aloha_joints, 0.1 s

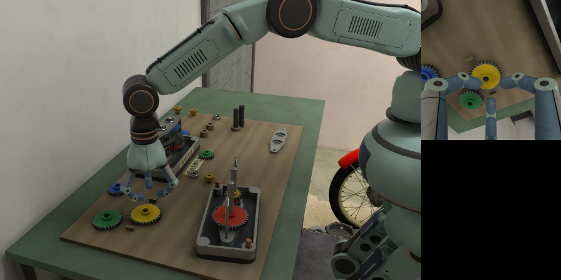R joints -31 65 54 -4 57 -90, 558 352 837, 0 0 -100, -55 84 0, 35, tips 0 -26 132, 22 12 133, -22 13 133. Torso joints 303. Base. Camera 167 985 1353, 31 -84 -45, -94 -35 -1
[-0.549, 1.126, 0.940, -0.066, 0.992, -1.568, 0.25, 0.000, -0.026, 0.132, 0.022, 0.012, 0.133, -0.022, 0.013, 0.133, 0.303, 0.000, 0.000, 0.000]

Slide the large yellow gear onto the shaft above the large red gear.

[-0.544, 1.202, 0.813, -0.064, 1.032, -1.563, 0.25, 0.000, -0.026, 0.132, 0.022, 0.012, 0.133, -0.021, 0.013, 0.133, 0.303, 0.000, 0.000, 0.000]
